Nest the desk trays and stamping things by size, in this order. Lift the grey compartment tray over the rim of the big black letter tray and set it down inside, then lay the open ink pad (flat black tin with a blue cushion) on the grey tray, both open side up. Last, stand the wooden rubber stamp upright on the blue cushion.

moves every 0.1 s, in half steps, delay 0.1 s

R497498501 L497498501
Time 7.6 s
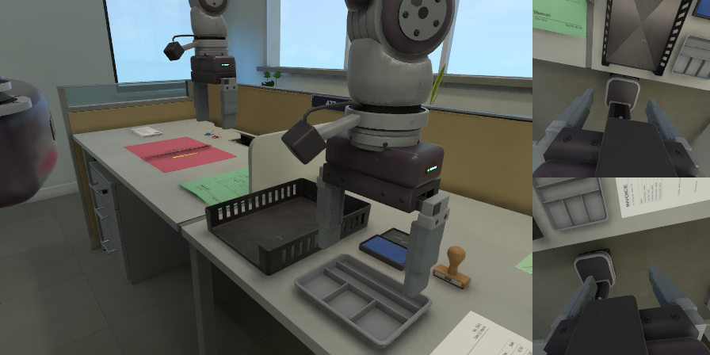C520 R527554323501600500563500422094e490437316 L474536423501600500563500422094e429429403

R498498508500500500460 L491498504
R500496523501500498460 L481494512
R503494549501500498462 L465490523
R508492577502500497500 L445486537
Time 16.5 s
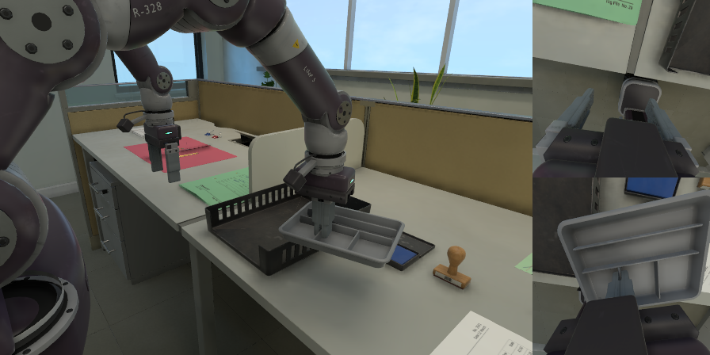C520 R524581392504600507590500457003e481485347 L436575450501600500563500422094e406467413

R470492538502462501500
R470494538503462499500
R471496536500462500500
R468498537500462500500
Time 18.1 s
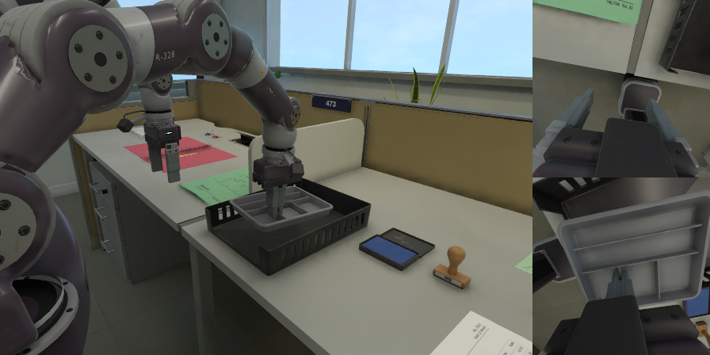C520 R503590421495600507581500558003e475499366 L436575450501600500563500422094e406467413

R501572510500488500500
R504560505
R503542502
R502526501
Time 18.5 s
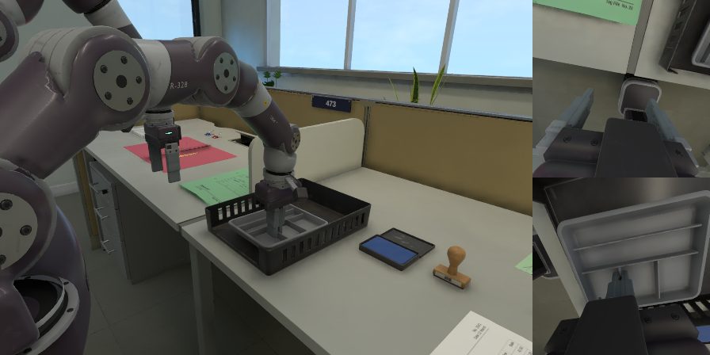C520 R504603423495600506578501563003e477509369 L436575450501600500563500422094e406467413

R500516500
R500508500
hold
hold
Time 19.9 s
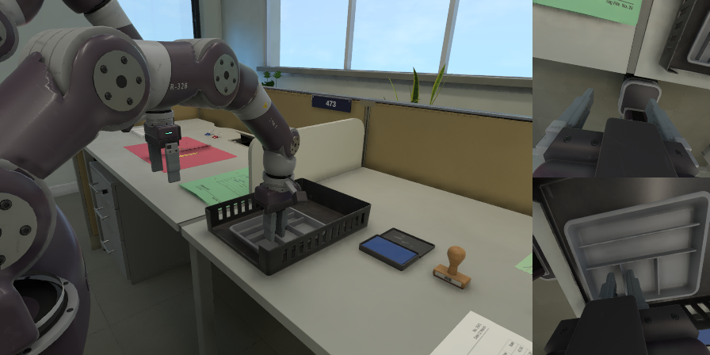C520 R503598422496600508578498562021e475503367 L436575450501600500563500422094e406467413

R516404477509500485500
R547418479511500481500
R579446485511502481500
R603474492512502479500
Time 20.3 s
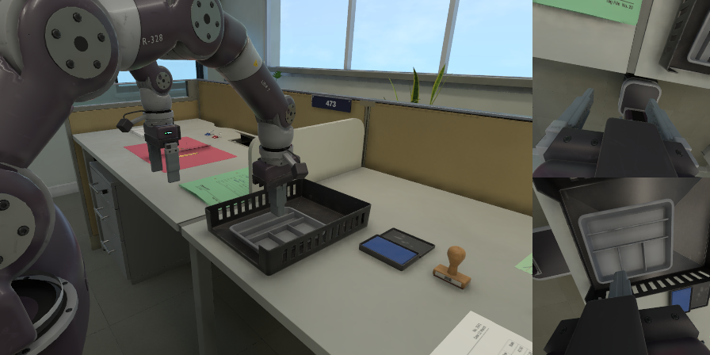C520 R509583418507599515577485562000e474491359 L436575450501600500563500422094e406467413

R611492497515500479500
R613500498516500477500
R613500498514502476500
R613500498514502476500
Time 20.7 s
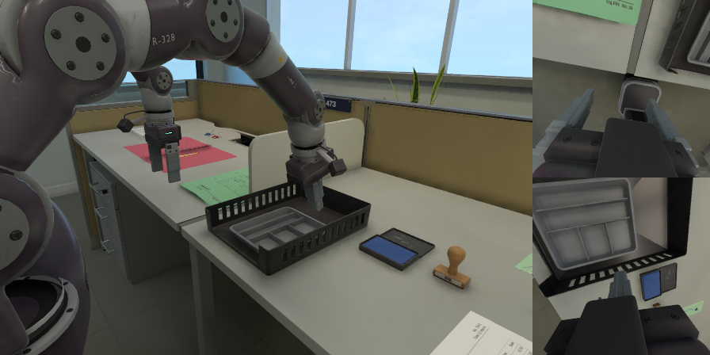C520 R532581418521595525574468559000e482495356 L436575450501600500563500422094e406467413

R615502499514502476500
R612502500514502476500
R612502500514500476500
R609510500516500477500
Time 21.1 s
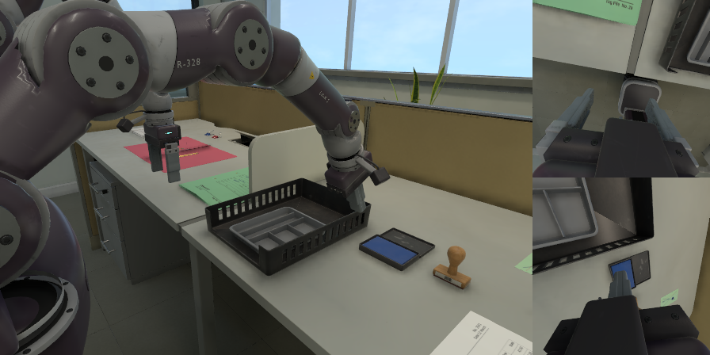C520 R556582417536587533568451554000e491503355 L436575450501600500563500422094e406467413

R604526502516502477500
R586540505512502479500
R556552508510502483500
R529550510507500488500
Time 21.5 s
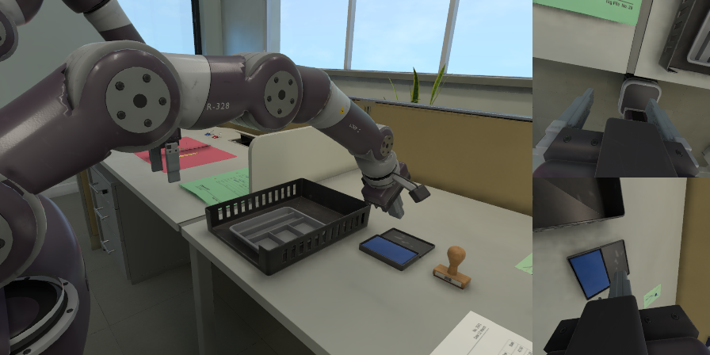C520 R576588418547578540561438549000e498519355 L436575450501600500563500422094e406467413

R512538507504500493500
R505522503
R502514501
hold
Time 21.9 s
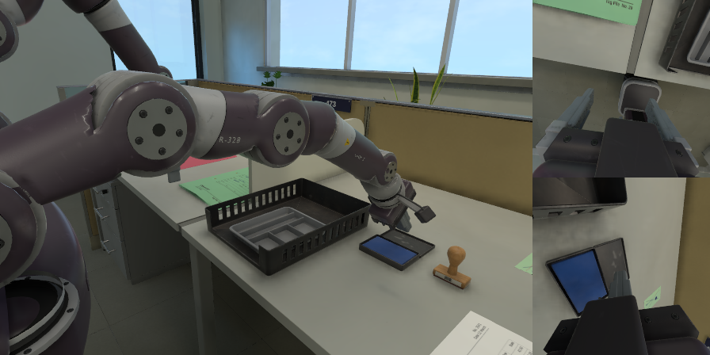C520 R578596420550576541559435548000e499526355 L436575450501600500563500422094e405467413

R500500500
hold
hold
hold
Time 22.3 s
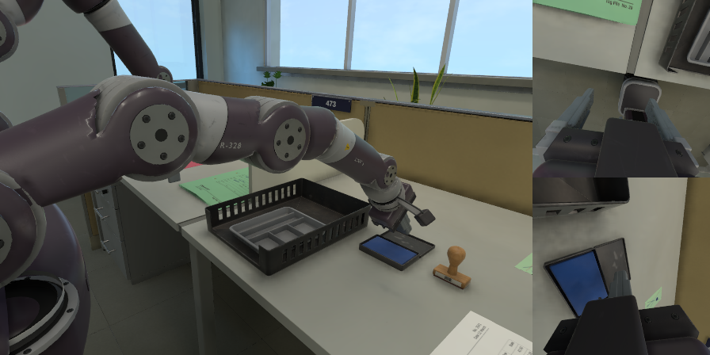C520 R579596420551576542559434548000e499526355 L436575450501600500563500422094e406467413

R497510501499500502500
R499522506498500503500
R500532507498498503500
R503534507
R503528502
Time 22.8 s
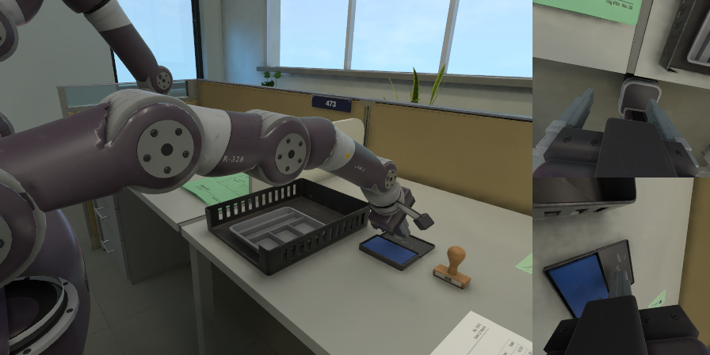C520 R579603421548577541560437549000e500535356 L436575450501600500563500422094e406467413

R500518500500500500500
R492506493496500502500
R485502486494500506500
R476498478492500509500
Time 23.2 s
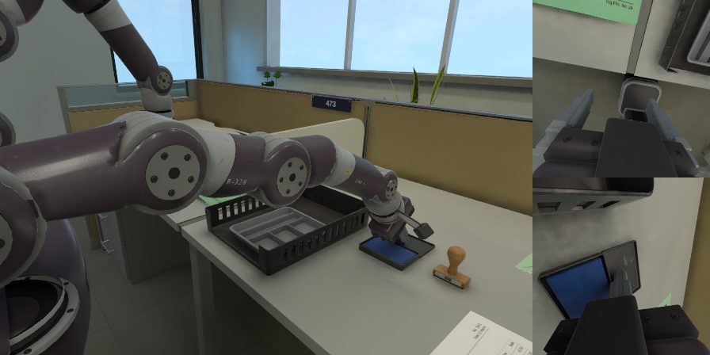C520 R579605421547579540560438550000e500537356 L436575450501600500563500422094e406467413

R468498472490500513500
R458500465485500517500
R450500458482500522500
R444500453479500523500
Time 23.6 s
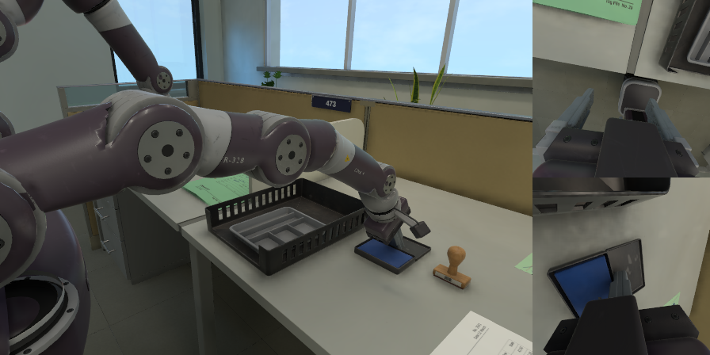C520 R572606415539586533566449555000e500527356 L436575450501600500563500422094e406467413

R444500453479500523500
R444500453480500525500
R444500453480500525500
R446502454479500523500
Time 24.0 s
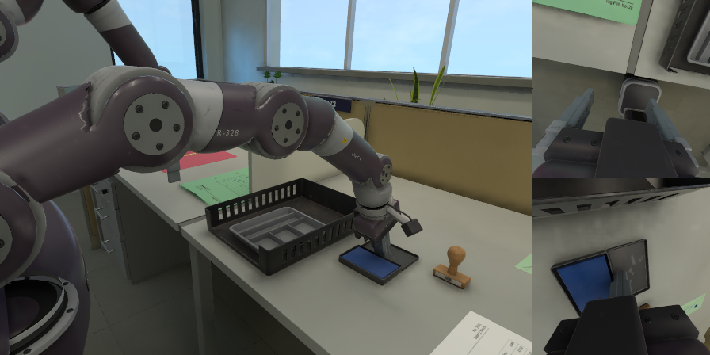C520 R561606406524595521573468560000e499519355 L436575450501600500563500422094e406467413

R450502458480500521500
R460500466485500517500
R472496476490500513500
R485486486
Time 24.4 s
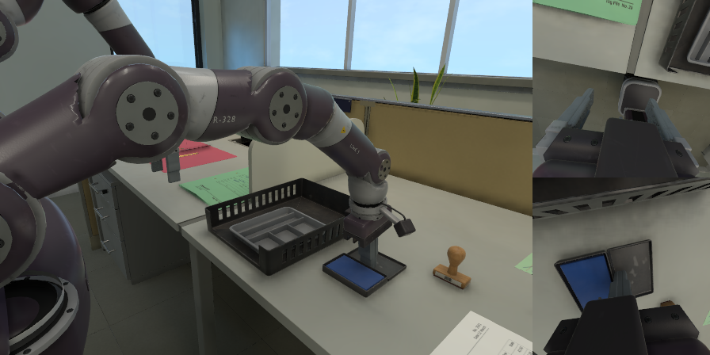C520 R552607399512599510576485563000e498516355 L436575450501600500563500422094e406467413

R492472493498500503540
R487456490498500508540
R476450481496500511540
R466466470496500511540
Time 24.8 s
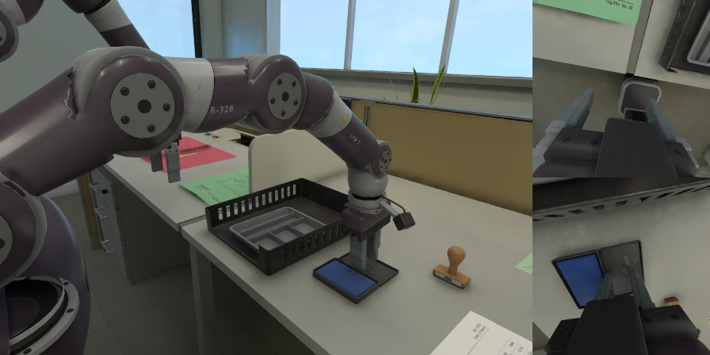C520 R549599396506600507577491563058e497510353 L436575450501600500563500422094e406467413

R461488465496500511536
R466498470497500510500
R477500479
R487500487
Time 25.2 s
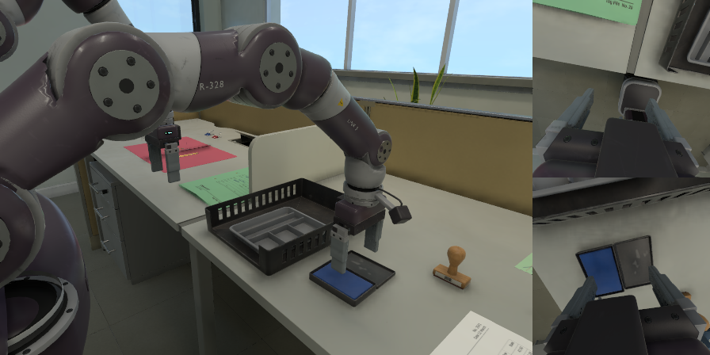C520 R543598391501600505577496564094e495504351 L436575450501600500563500422094e406467413

R492500490
hold
hold
hold
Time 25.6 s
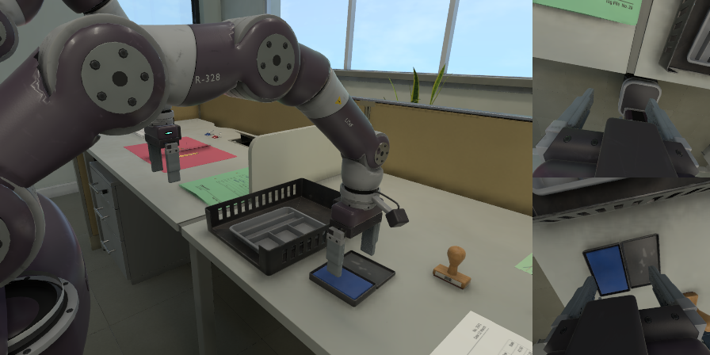C520 R541598390500600505577497564094e495504351 L436575450501600500563500422094e406467413

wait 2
R486498489500498500500
R476504478499496502500
R474522477499494502500
R481540484500494500500
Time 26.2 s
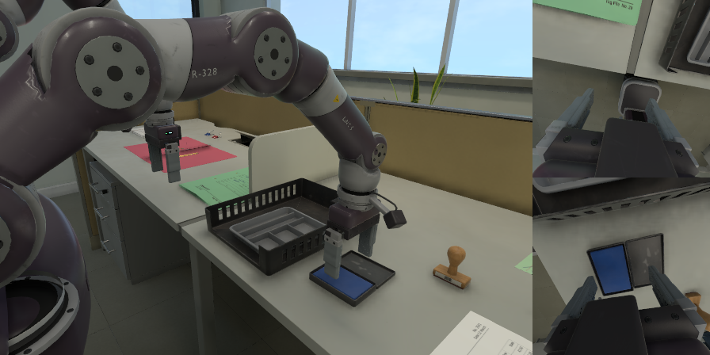C520 R538599387500600505576497565094e494502350 L436575450501600500563500422094e406467413

R488542493
R495530497
hold
R499502497
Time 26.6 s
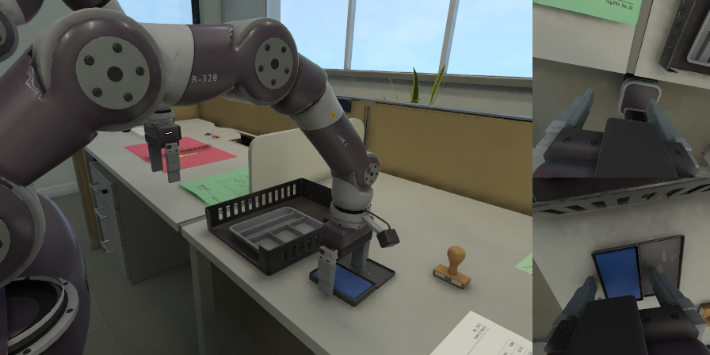C520 R537607386500600505574497567094e495505350 L436575450501600500563500422094e406467413

hold
R498498499500500500460
R498498499500500500460
R498498499500500500460
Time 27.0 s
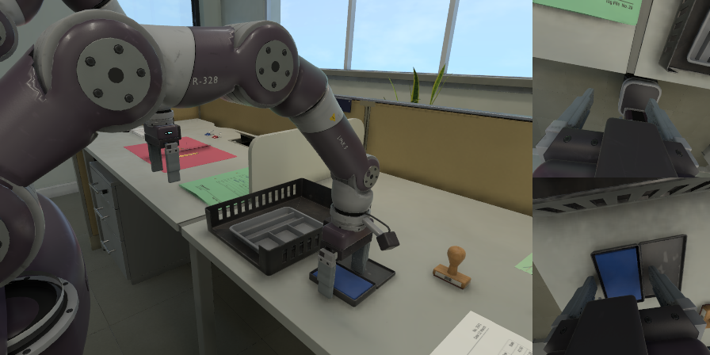C520 R537607386500600505574497567075e495505350 L436575450501600500563500422094e406467413

R498498499500500500490
R498496499500500500490
R498486499500500500490
R500470500
R500448500
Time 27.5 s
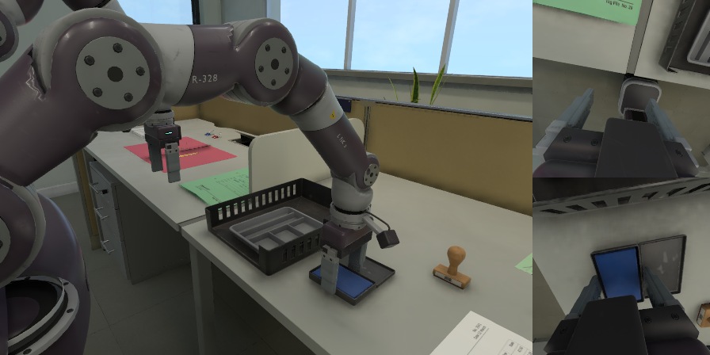C520 R537604386500600505574497567075e494503350 L436575450501600500563500422094e406467413

R500432500
R499426497
R499428497
R498444499
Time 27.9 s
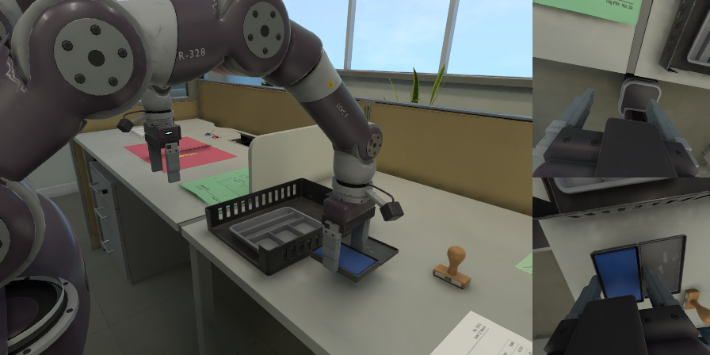C520 R537590386500600505574497567075e491494348 L436575450501600500563500422094e406467413

R498464499
R500482500
hold
hold
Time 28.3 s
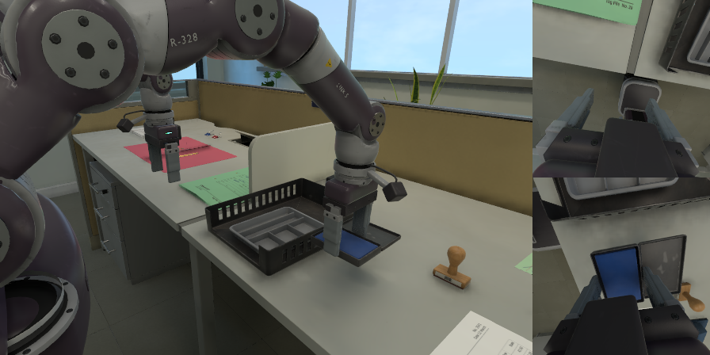C520 R537585386499600504574498567075e490492347 L436575450501600500563500422094e406467413

hold
R489492510
R478486522
R460480539
R445478556500502500500
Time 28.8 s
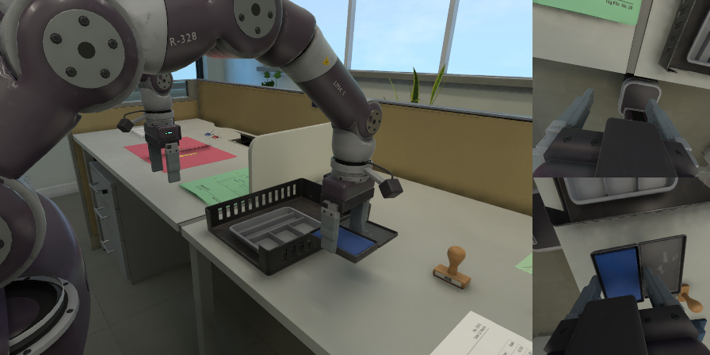C520 R534584389500600504574497567075e488491349 L436575450501600500563500422094e406467413

R434480568
R427484571500502500500
R422492572500504500500
R419496573
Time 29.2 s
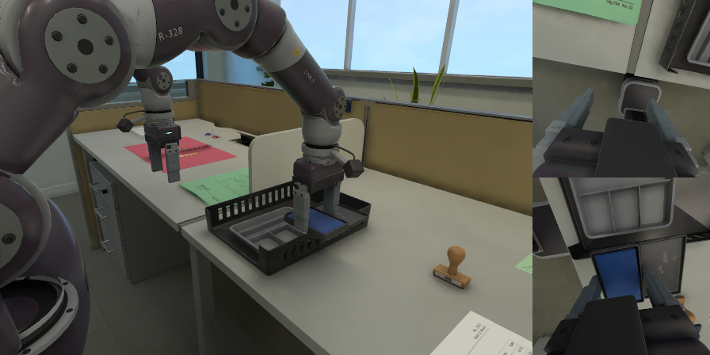C520 R520581404500600504576497565075e480490356 L436575450501600500563500422094e406467413

R418502570502502501500
R422508568502502501500
R435530566502502501500
R452554557502502501500
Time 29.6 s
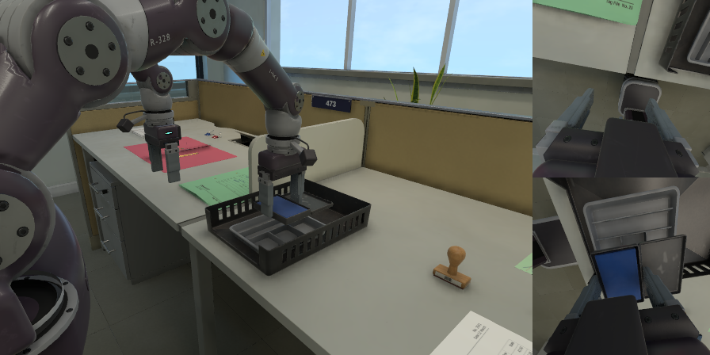C520 R504582419500600504577498564075e472494365 L436575450501600500563500422094e406467413

R475570541
R495570525
R504558512
R506540506
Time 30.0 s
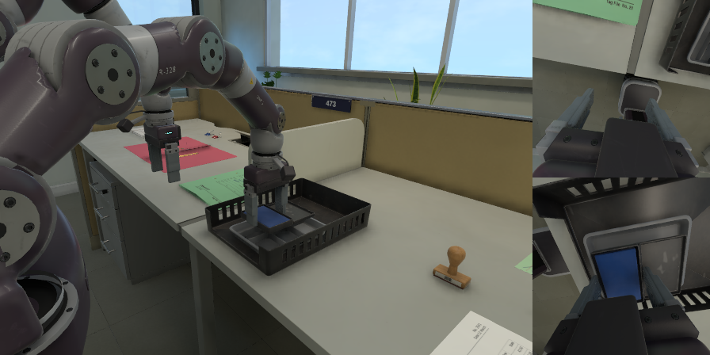C520 R500596427499600504577498563075e472506371 L436575450501600500563500422094e406467413

R503526502
R502516501
hold
hold
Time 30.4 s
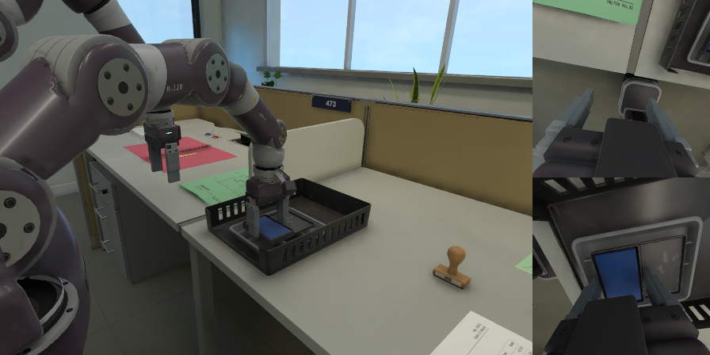C520 R500601428500600505577497563075e473509372 L436575450501600500563500422094e406467413

R500502496498500499518
hold
hold
hold
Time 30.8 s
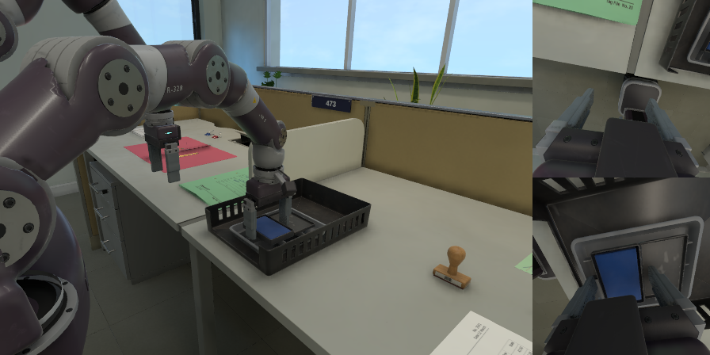C520 R500601428500600504577498563093e473509372 L436575450501600500563500422094e406467413

R499496497
R499480497
R498460496501502498500
R496438488502510497500
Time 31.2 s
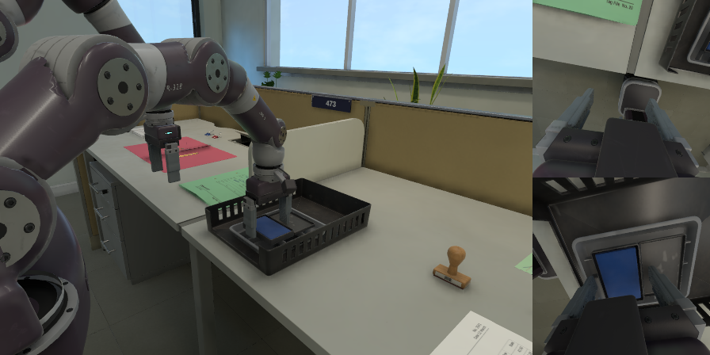C520 R500596428501600504578497562093e472506372 L436575450501600500563500422094e406467413

R493424477503518495479
R499424467506528494500
R512434461507534492500
R537454457505538491500
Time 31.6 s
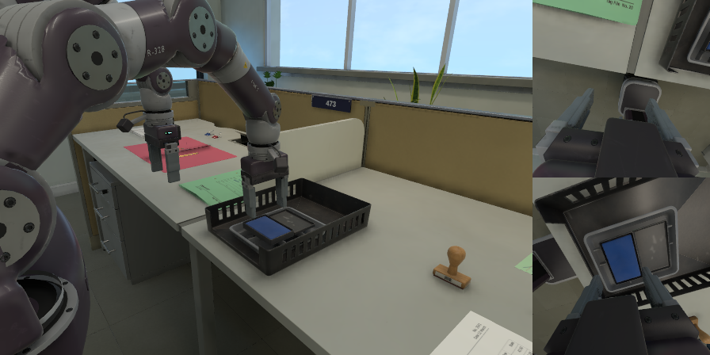C520 R500583422506600508587491548072e469492364 L436575450501600500563500422094e406467413

R558472458507538492500
R571488463507538492500
R574496465510536492500
R573498467510536492500
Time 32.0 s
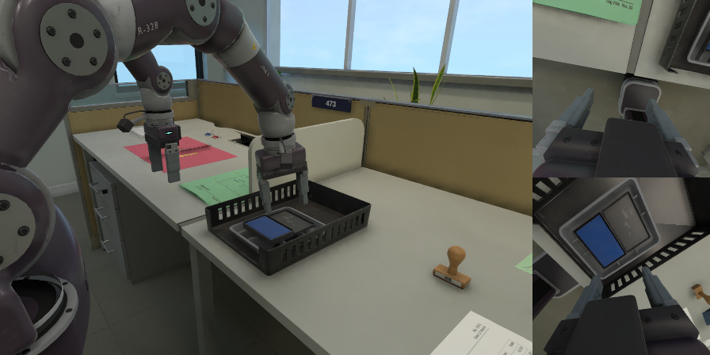C520 R516580414515598511597483519072e473488359 L436575450501600500563500422094e406467413

R573498467510536492500
R572498469512536491500
R574500470512536491500
R572498469514536492500
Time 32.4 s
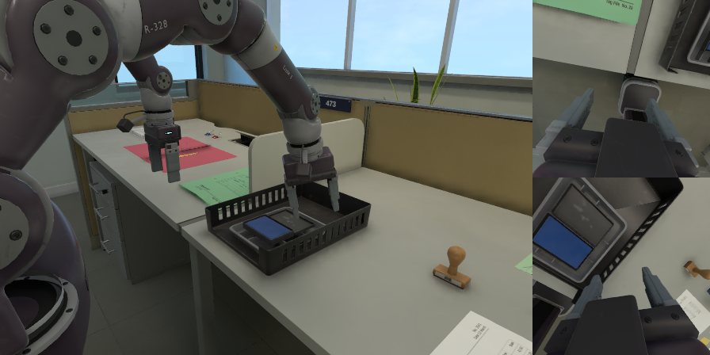C520 R529580408522596514597478495072e479488355 L436575450501600500563500422094e406467413

R575498468514536492500
R575498468517536491500
R574500470516536493500
R572498469516534493500
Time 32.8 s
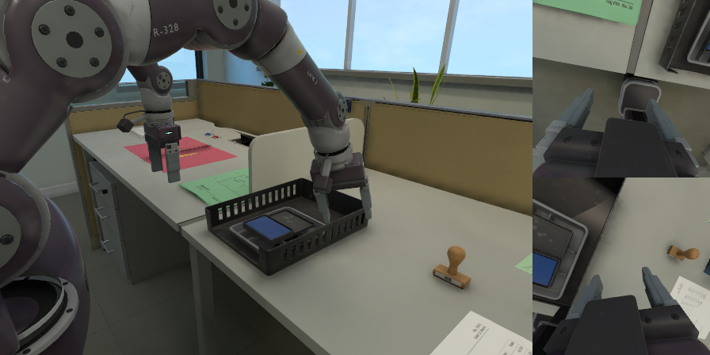C520 R547580401532593518590476464072e484490351 L436575450501600500563500422094e406467413

R574498470519534492500
R572498469519534492500
R572498469519534495500
R574496470519532495500
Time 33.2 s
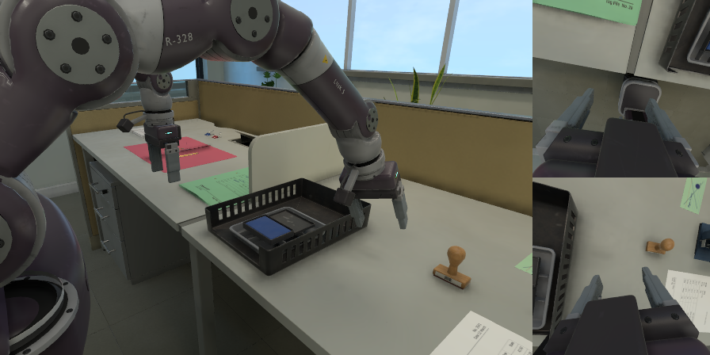C520 R560580396539590521579479443072e490494347 L436575450501600500563500422094e406467413

R574498470520532493500
R574500470522534495500
R571500471522532495500
R570502472521528496500
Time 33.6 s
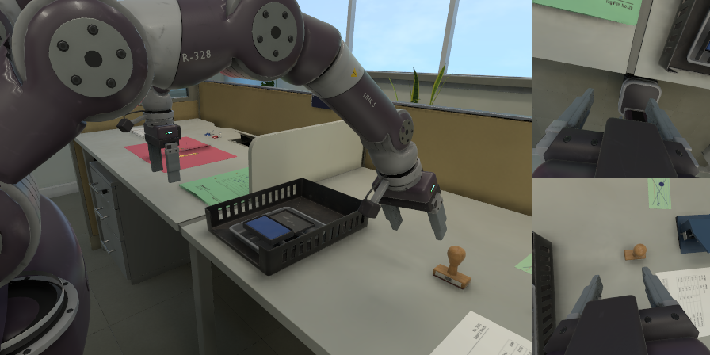C520 R576581389547585524563487424072e497499343 L436575450501600500563500422094e406467413

R566506476518522497500
R548512487511514497500
R530514497505508499500
R515512502
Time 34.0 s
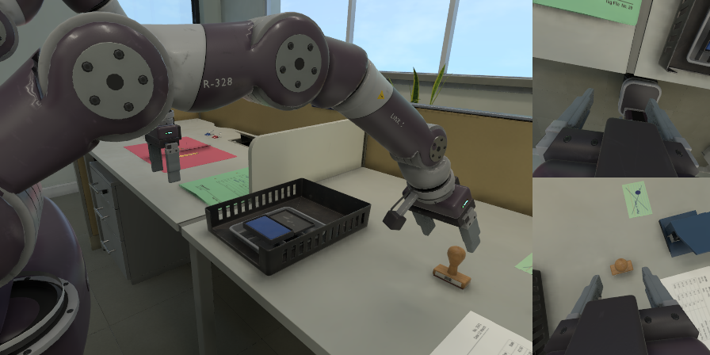C520 R587583386550583525554493416072e502506341 L436575450501600500563500422094e406467413

R508506502
hold
hold
R497498501
hold
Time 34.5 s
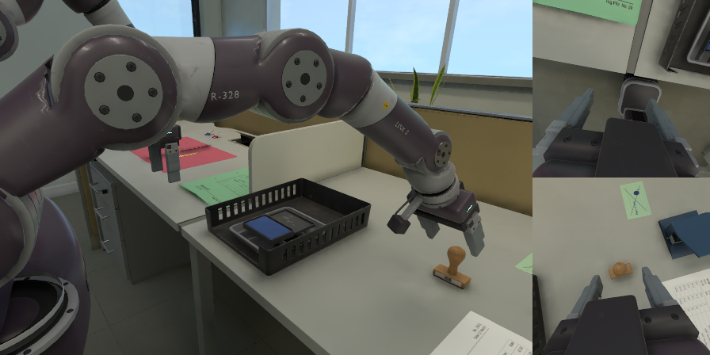C520 R588584387551582526553493416072e503508342 L436575450501600500563500422094e406467413

hold
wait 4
R502508504
R509520508502500501500
R520536514503498502500
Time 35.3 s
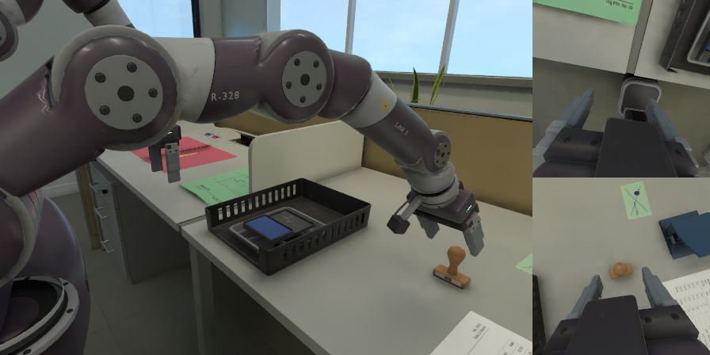C520 R588586387550583526554493416072e504511342 L436575450501600500563500422094e406467413

R525544517505498503500
R525546517
R520536514
R514526508503500499500
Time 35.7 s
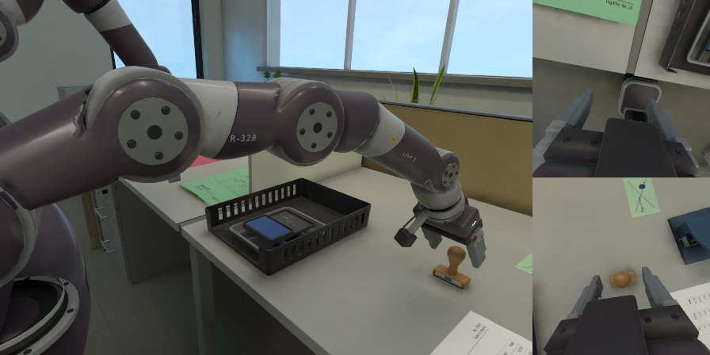C520 R594595391548583528554496416072e508525344 L436575450501600500563500422094e406467413

R509516505
R503506502
hold
hold
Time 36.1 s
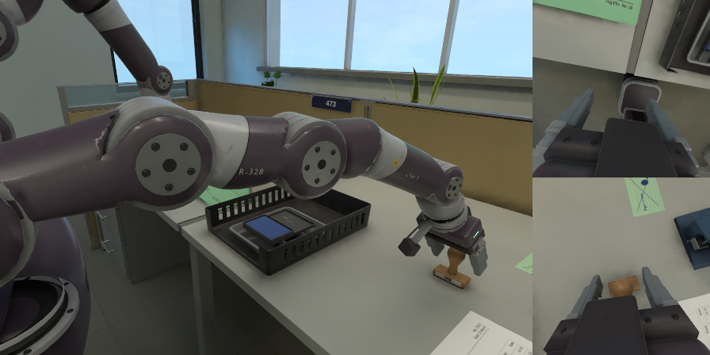C520 R595598392549583529554497416072e509530344 L436575450501600500563500422094e406467413

R498498499500500500460
R498498499500500500460
R498498499500500500460
R497498498500500500468
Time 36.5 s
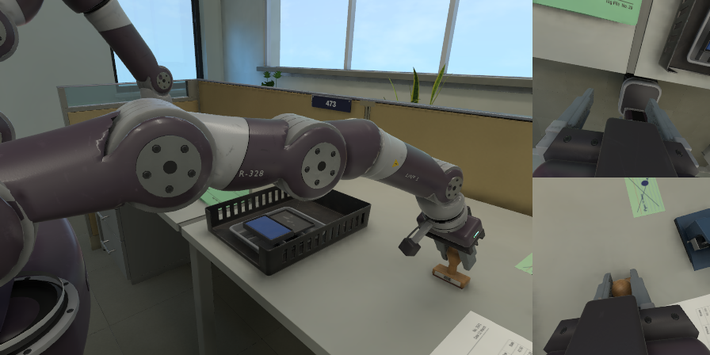C520 R596598392548583529554497416030e509530344 L436575450501600500563500422094e406467413

R497496498
R498484499
R498470499
R498448499
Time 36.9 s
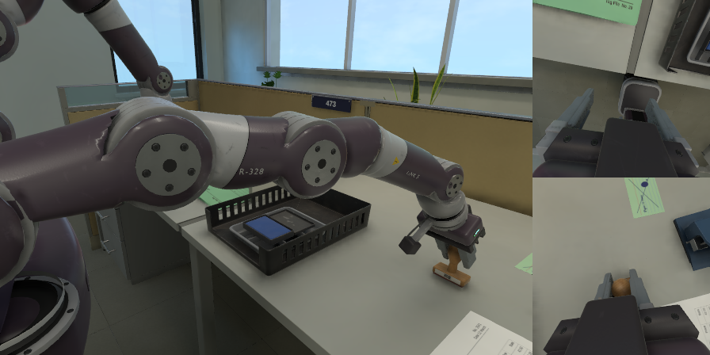C520 R596595392548583529554497416030e509528344 L436575450501600500563500422094e406467413

R498432499
R498424499
R497430498
R497446498
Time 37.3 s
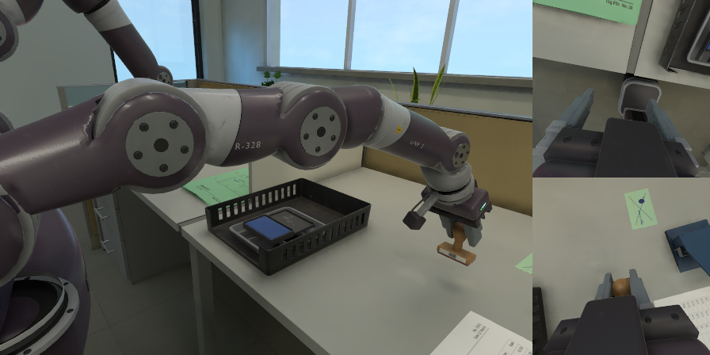C520 R596582392549583529554497416030e508519343 L436575450501600500563500422094e406467413

R498464499
R498482499
hold
hold
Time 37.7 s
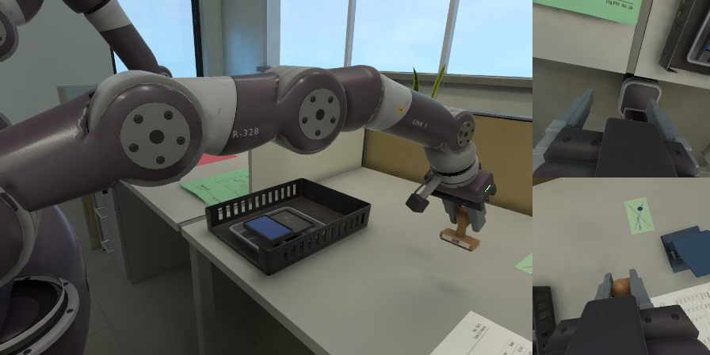C520 R596577392548583529554497416030e508516343 L436575450501600500563500422094e406467413

R483494506
R462488512
R437482523500498500500
R416480531
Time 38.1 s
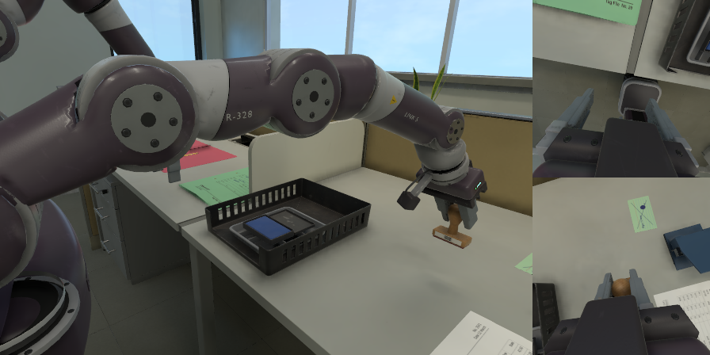C520 R589576395549582529555497416030e503508344 L436575450501600500563500422094e406467413

R400480538
R395482539499498502500
R393488543
R393492543499498502500
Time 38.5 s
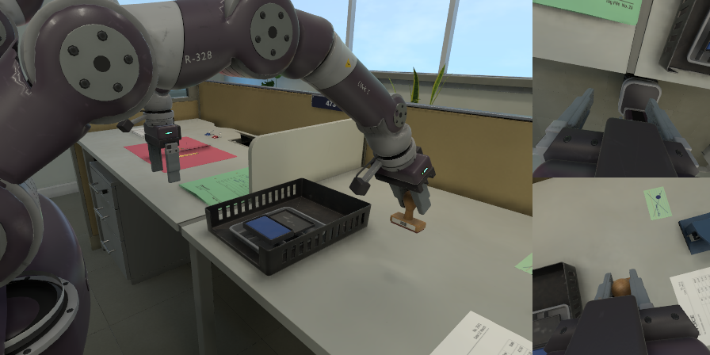C520 R568572403549582530556497417030e491494348 L436575450501600500563500422094e406467413

R393496543
R391498542500498500500
R394498541
R394498541499498502500
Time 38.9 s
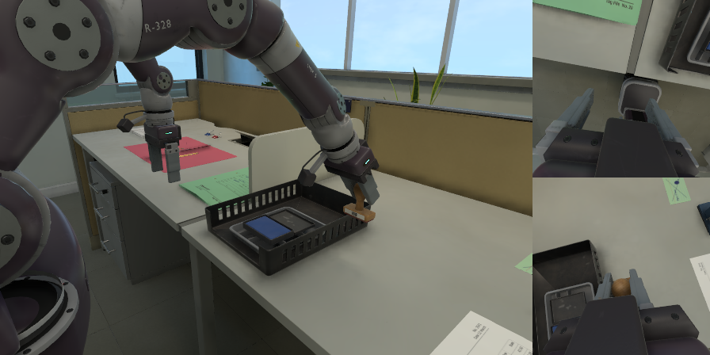C520 R544572414549582530556497418030e479488351 L436575450501600500563500422094e406467413

R394500541499496502500
R393500543
R393498543
R393500543
